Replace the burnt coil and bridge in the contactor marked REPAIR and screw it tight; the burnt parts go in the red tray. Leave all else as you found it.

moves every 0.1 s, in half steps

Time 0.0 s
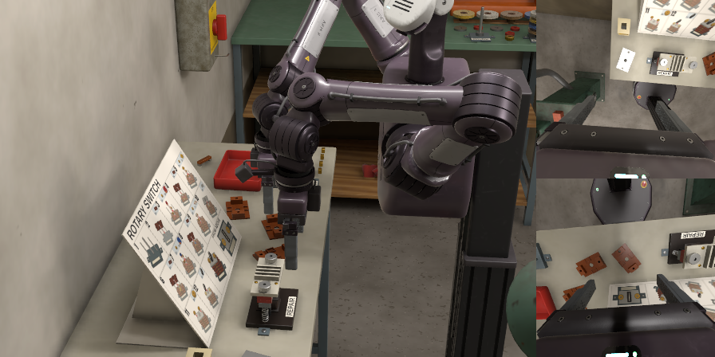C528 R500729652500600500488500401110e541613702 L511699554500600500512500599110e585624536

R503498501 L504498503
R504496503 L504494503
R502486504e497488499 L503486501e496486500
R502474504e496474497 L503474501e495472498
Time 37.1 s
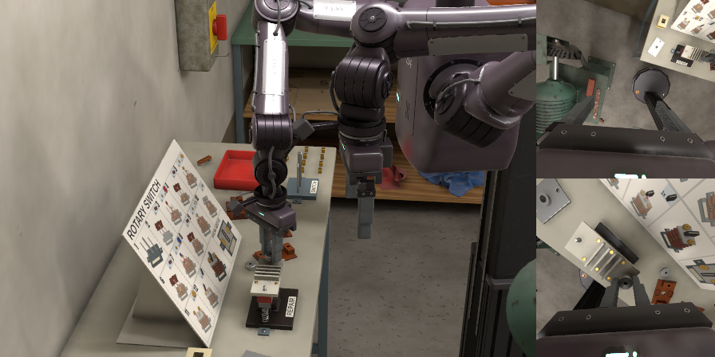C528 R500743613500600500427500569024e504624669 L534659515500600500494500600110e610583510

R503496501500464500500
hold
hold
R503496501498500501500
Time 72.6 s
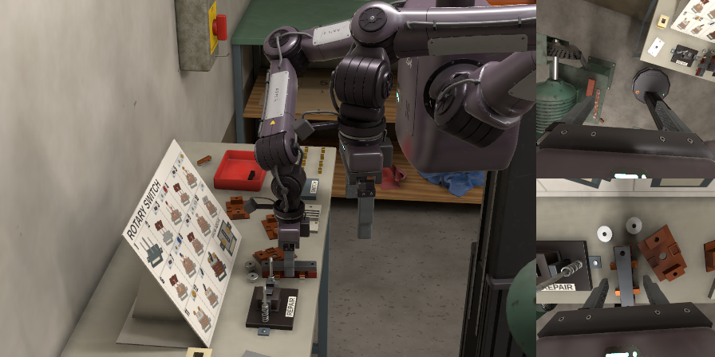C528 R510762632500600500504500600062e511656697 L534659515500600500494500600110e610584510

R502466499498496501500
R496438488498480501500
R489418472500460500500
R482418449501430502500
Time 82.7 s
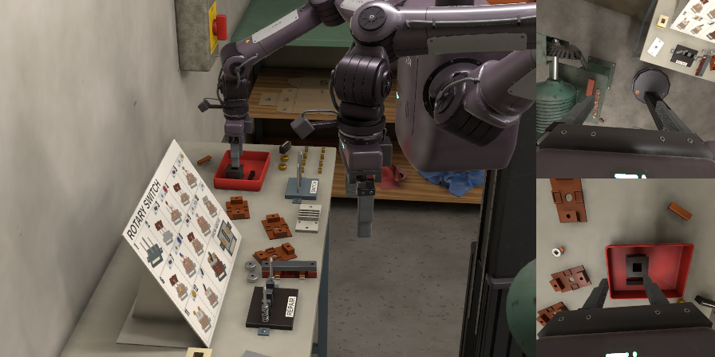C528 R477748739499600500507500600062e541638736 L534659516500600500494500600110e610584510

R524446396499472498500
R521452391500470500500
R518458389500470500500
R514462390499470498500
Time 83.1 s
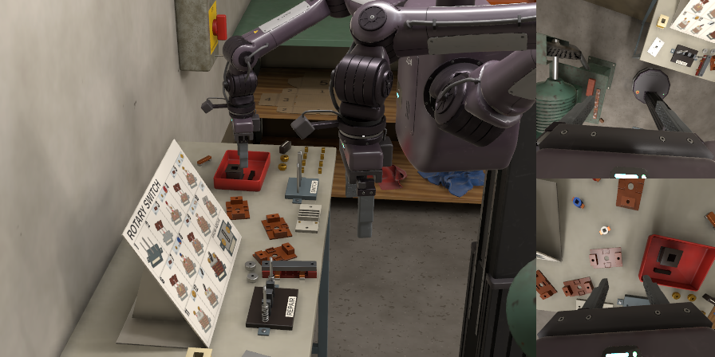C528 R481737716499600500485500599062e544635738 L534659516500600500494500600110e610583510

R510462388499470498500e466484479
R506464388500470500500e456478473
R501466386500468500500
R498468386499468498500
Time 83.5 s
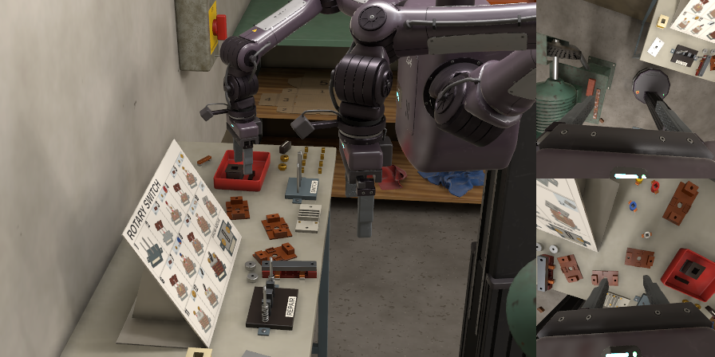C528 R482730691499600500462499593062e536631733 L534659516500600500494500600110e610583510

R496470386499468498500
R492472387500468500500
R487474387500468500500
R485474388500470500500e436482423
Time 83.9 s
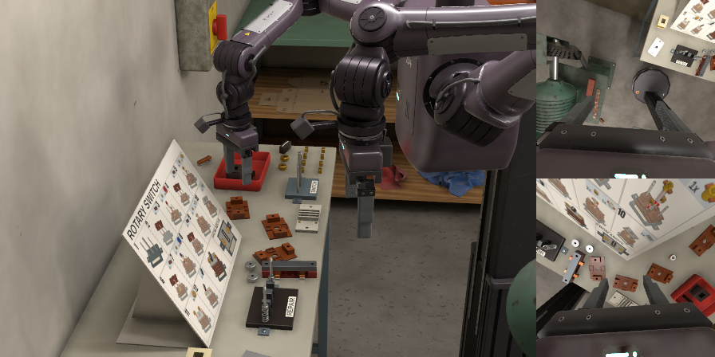C528 R480723666500600500440500580062e522628720 L534659516500600500494500600110e610583510

R484476389500470500500e440468414
R481476388498468501500e446466404
R478478387498468501500e453476400
R476480388500468500500
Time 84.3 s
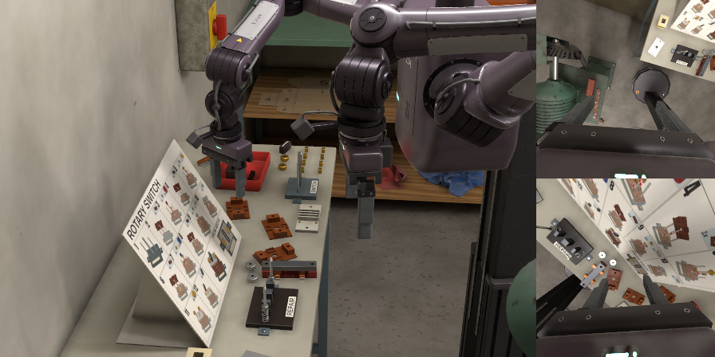C528 R475719641500600500423500564062e510622700 L534659515500600500494500600110e610584510

R475484389500468500500
R474488392498468501500
R475494393498470501500
R477500401500472500500
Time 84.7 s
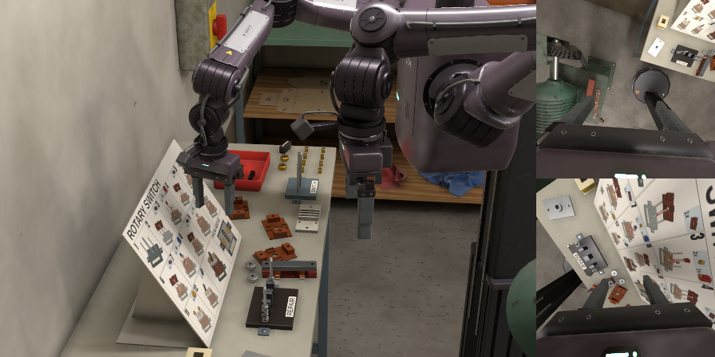C528 R469716616500600500410500544062e505622676 L534659515500600500494500600110e610584510

R482510428500478500500
R489516458498488501500
R497512486498494501500
hold
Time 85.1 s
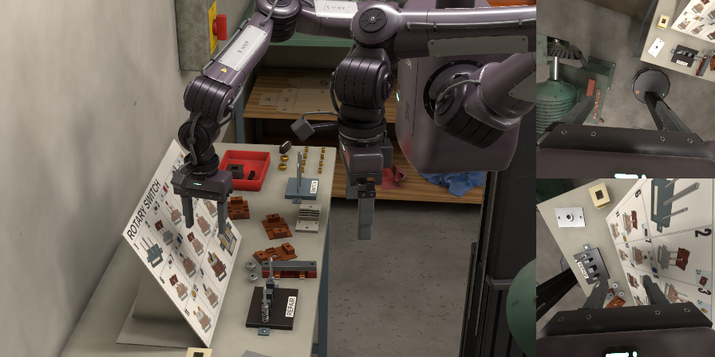C528 R466719604500600500406500533062e505624663 L534659515500600500494500600110e610584510

R502498504
hold
R503498501 B500501501
B504507511
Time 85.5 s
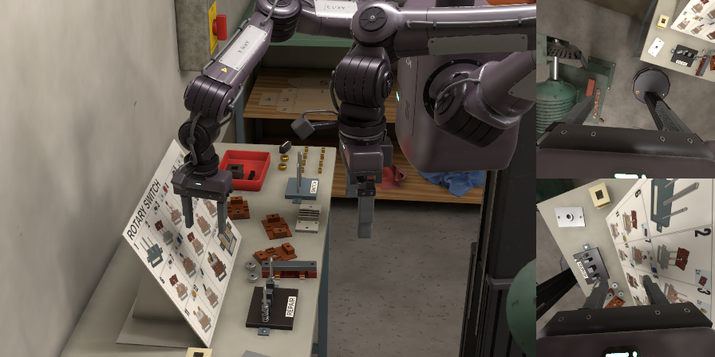C528 R466719604500600500405500533062e505624663 L534659515500600500494500600110e611584510

B511519528
B517532544
B519539554
B520540555
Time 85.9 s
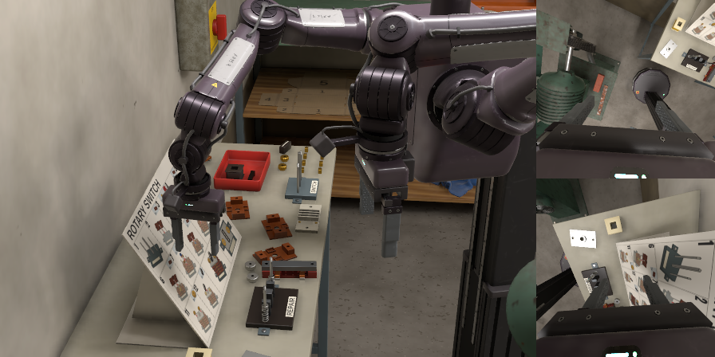C528 R463719577500600499402500521062e495624638 L541659497500600500482500598110e617583500

B517534547
B512523532
B504509514
hold
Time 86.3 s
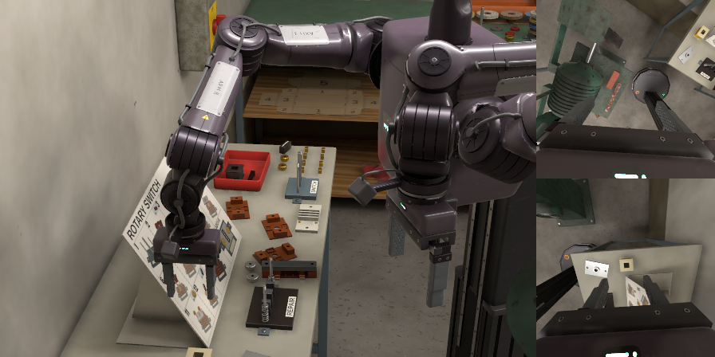C528 R464719548500600501401500511062e488624618 L550660476500600501472499596110e626584491

hold
hold
hold
hold
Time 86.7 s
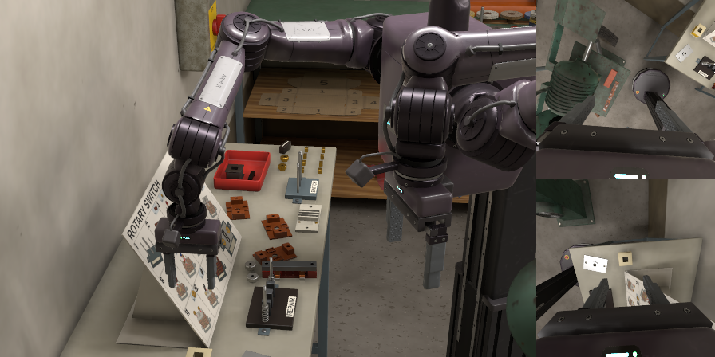C528 R464719554500600500401500511062e488624618 L549659482500600500472500596110e625583492

hold
hold
hold
hold
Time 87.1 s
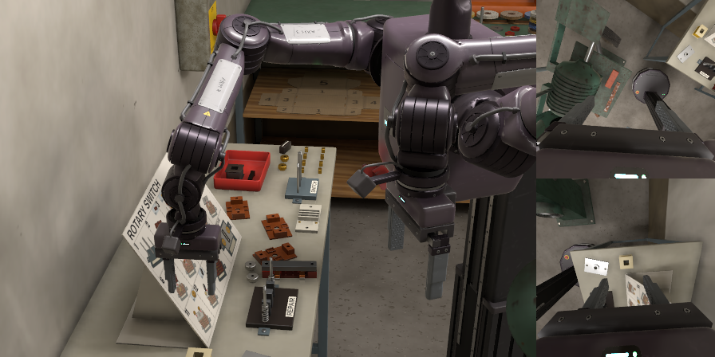C528 R464719551500600500401500511062e488624618 L550659479500600500472500596110e625584492

R500520504
R500546500
R502576499
R498596501 L502500499
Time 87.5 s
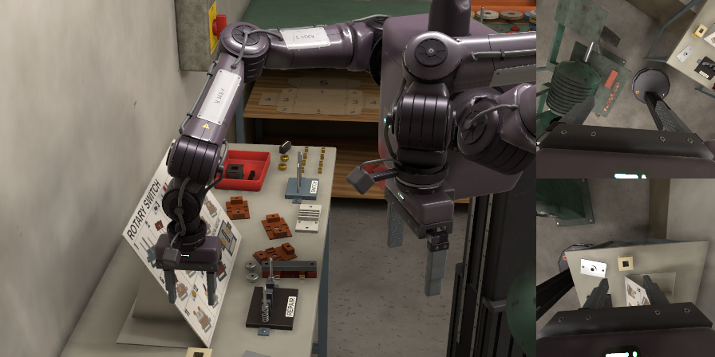C528 R464729552500600500401500511062e488630616 L549659480500600500472500596110e625584492

R499606507
R500600509
R501576506
R500548504
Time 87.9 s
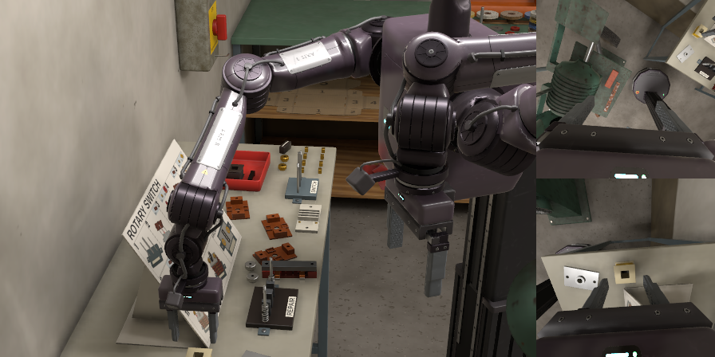C528 R463750552500600500401500511062e490643612 L549659480500600500472500596110e625584492

R501522502
R501508502
hold
hold
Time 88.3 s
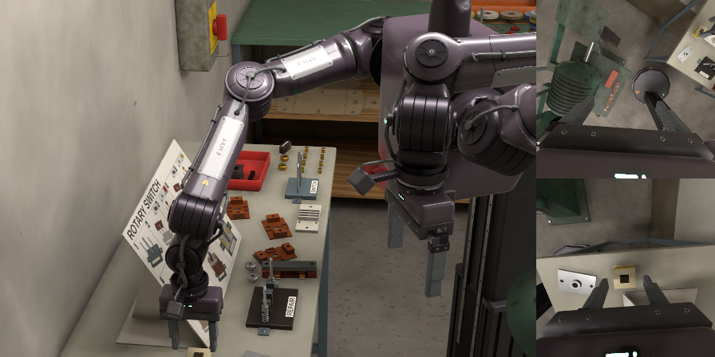C528 R463753552500600500401500511062e491645611 L550659480500600500472500596110e625584492

hold
hold
hold
R503498505
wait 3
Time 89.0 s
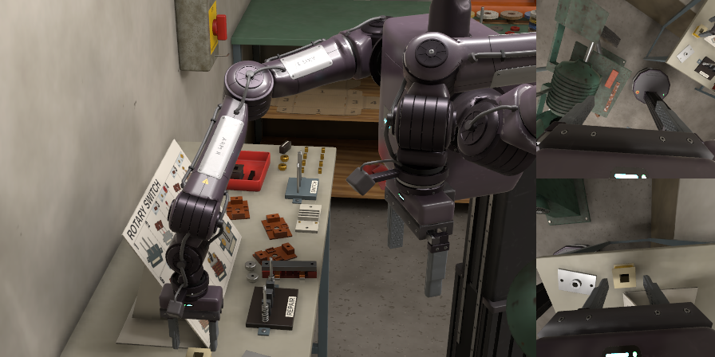C528 R463753553500600500401500511062e491645611 L550659480500600500472500596110e625584492

R505516504500502500500
R507536505
R506548503
R504546503
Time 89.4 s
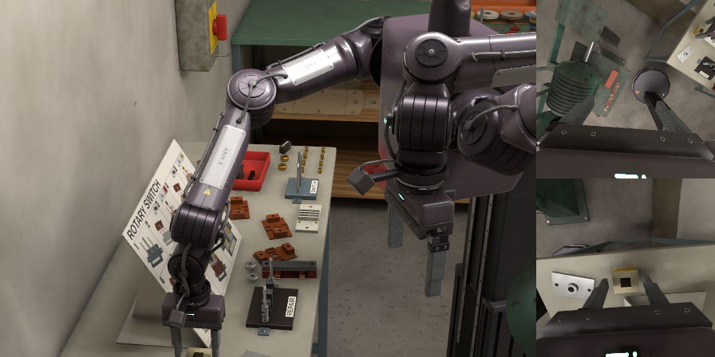C528 R464760553500600500401500512062e493650609 L550659480500600500472500596110e625584492

R502528504
hold
R502498504
hold
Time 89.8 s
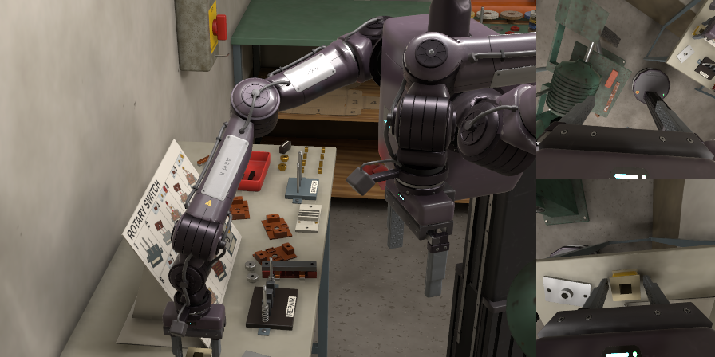C528 R464764553500600500401500512062e494653608 L550659480500600500472500596110e625584492

R502498504500502500481
hold
hold
hold
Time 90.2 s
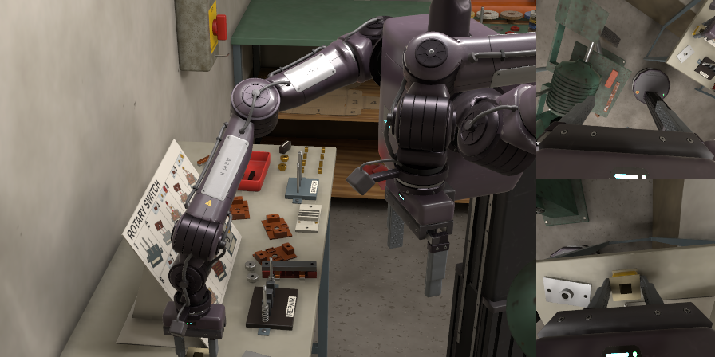C528 R464764553500600500401500513048e494653608 L550659480500600500472500596110e625584492

hold
hold
R502496504498500501493
R502490504498500501504
R504478503
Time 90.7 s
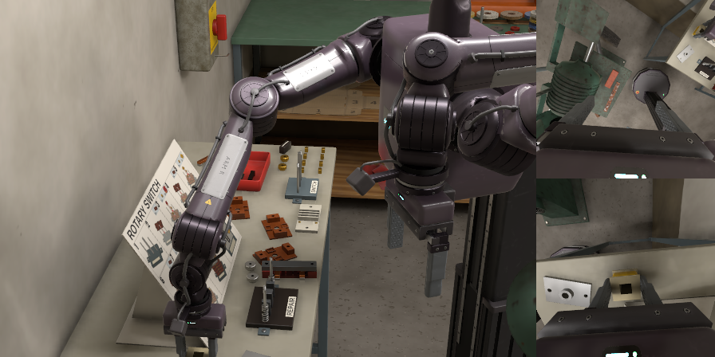C528 R464764553500600500401500513048e493652609 L549659480500600500472500596110e625584492

R515446503
R531418511
R553412531
R572420554
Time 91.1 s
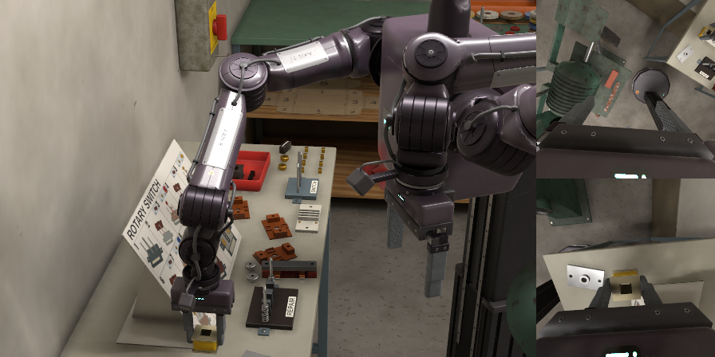C528 R470749555500600500401500513048e487641618 L549659479500600500472500596110e625584492

R563440584
R547460609
R535480622
R532494624502500499500
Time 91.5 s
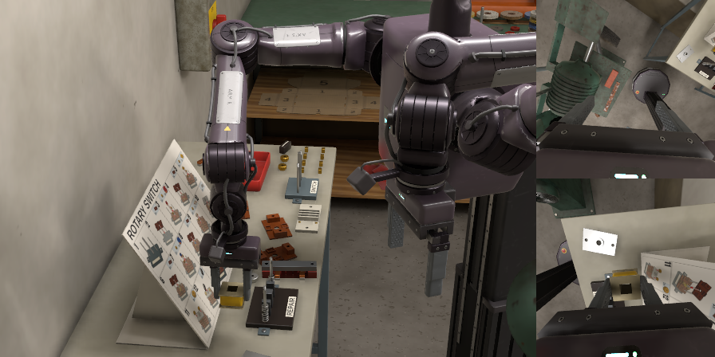C528 R481739577499600499401500513048e484633642 L550659480500600500472500596110e625584492

R547506613
R566518594
R571528562
R562534531
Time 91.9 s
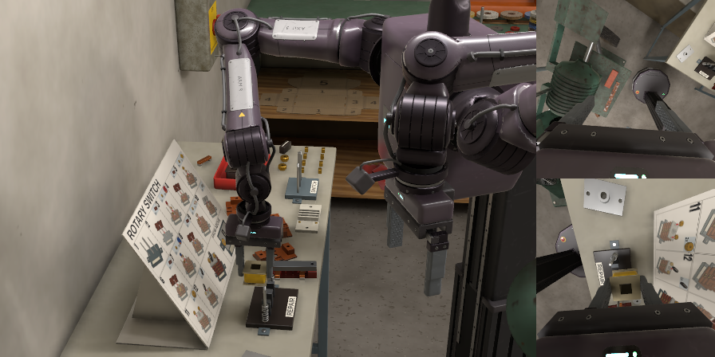C528 R493743597500600500401500513048e486634659 L550659480500600500472500596110e625584492

R535538511
R511540503
R500524500
R501506502
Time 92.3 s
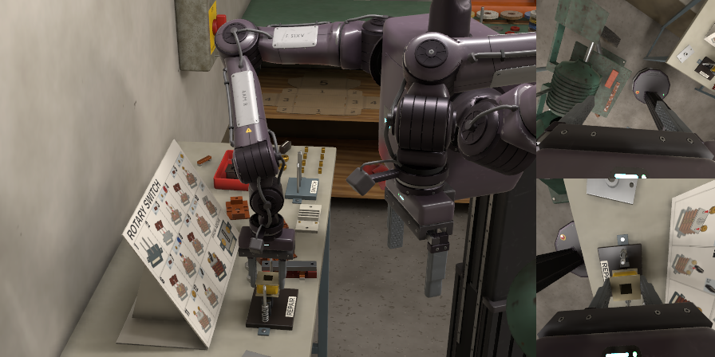C528 R498751598500600500401500513048e485640658 L549659479500600500472500596110e625584491

hold
hold
hold
hold
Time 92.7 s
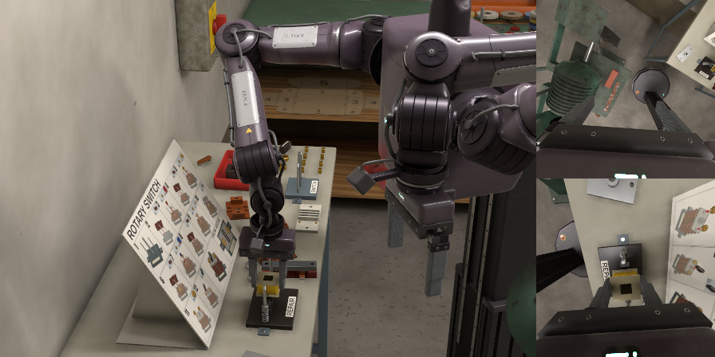C528 R498751598500600500401500513048e485640658 L550659480500600500472500596110e625584492

hold
hold
R501498502
hold
R500500504
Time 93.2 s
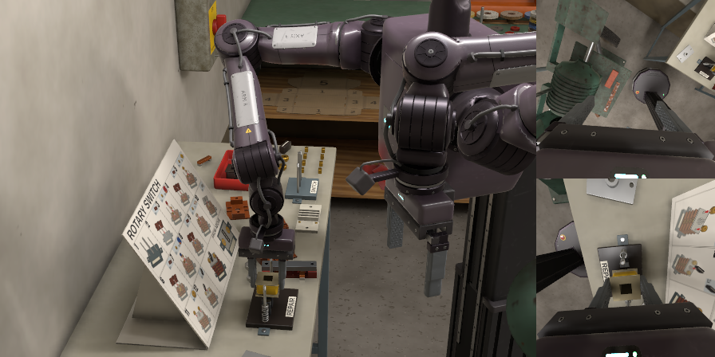C528 R498751598500600500401500513048e485640658 L549659480500600500472500596110e625584491

R499502507
R501506506
R502508504
R501508502
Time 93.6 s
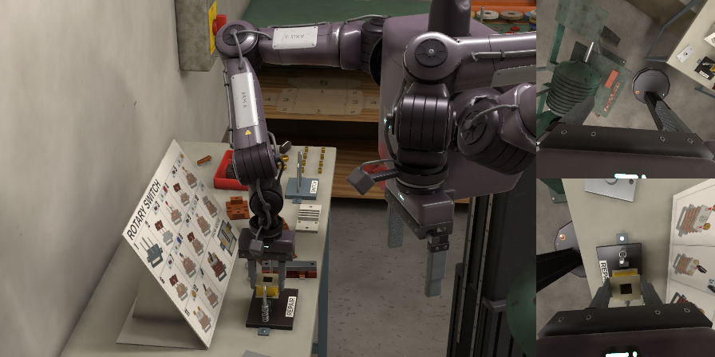C528 R497753599500600500401500513048e486640658 L549659480500600500472500596110e625584491

R501508502
R501510502
R501510502
R501508502
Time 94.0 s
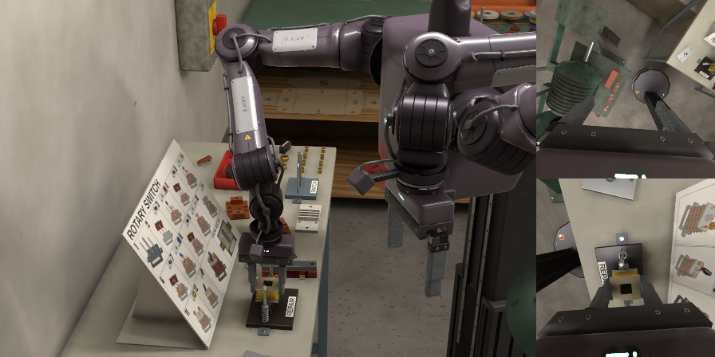C528 R497755599500600500401500513048e486642658 L550659480500600500472500596110e625584491

R501508502
R501510502
R501510502
R501508502
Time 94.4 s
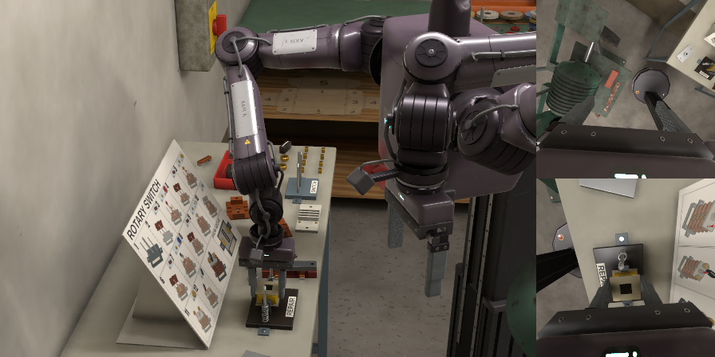C528 R497758599500600500401500513048e486643657 L550659480500600500472500596110e625584491

R501508502
R501510502
R501510502
R501508502
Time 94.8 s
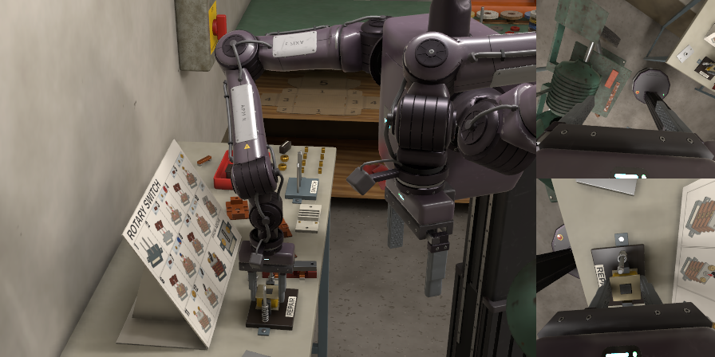C528 R497760599500600500401500513048e486645656 L550659480500600500472500596110e625584491

R502506504
hold
R501500502
R501500502
hold
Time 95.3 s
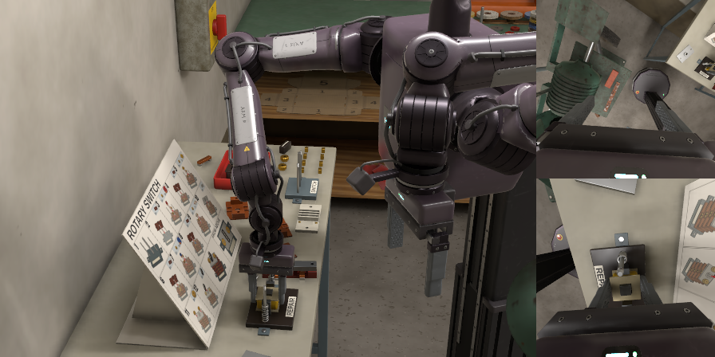C528 R497761599500600500401500513048e486646656 L550659480500600500472500596110e625584491

hold
R502500504500500500512
hold
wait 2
R501500502
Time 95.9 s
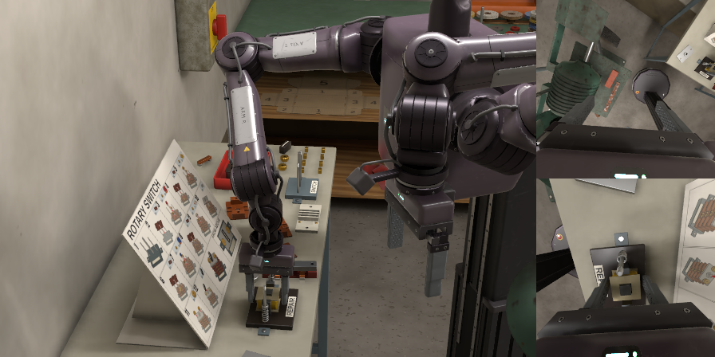C528 R497761599500600500401500513060e486646656 L549659480500600500472500596110e625584491

R501490502
R501478502
R501466502
R501456502
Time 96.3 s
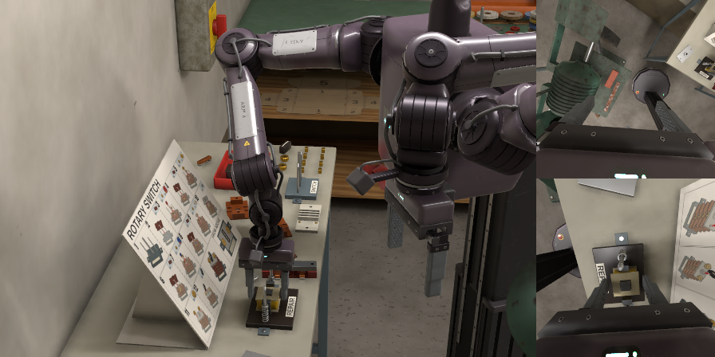C528 R497757599500600500401500513060e486643657 L549659480500600500472500596110e625584491

R505438513500514500500
R510420527500532500500
R520428550500560500500e520466567
R528454574500590500500e534482584 Le495498498
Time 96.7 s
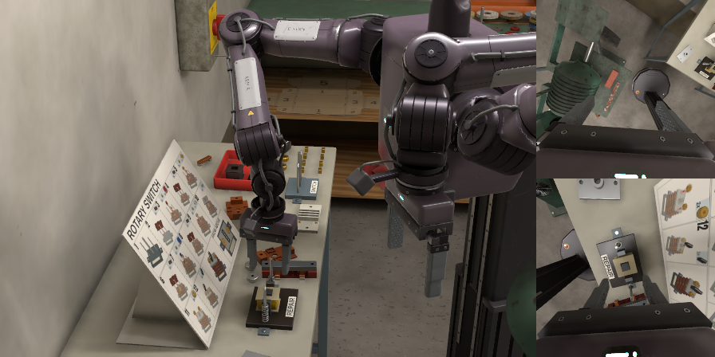C528 R499742604500600500407500537060e488636668 L549659479500600500472500596110e625583491

R531484588500606500500e545500592
R533508591500610500500
R534534589500610500500
R531554583500606500500
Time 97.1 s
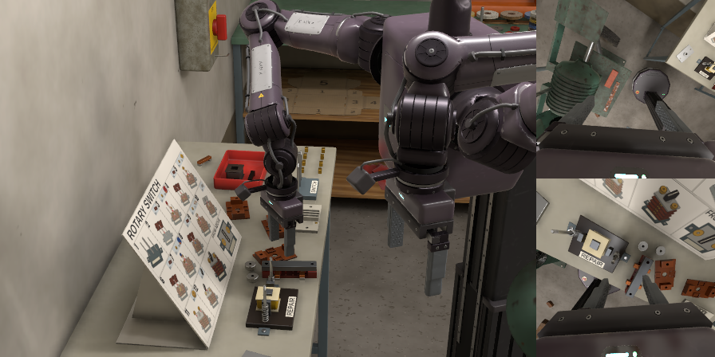C528 R506743623500600500464500593060e500638688 L550659480500600500472500596110e625583491

R523556560500578500500e552534554
R512548532500542500500e527528524
R505530513500516500500
R502512504
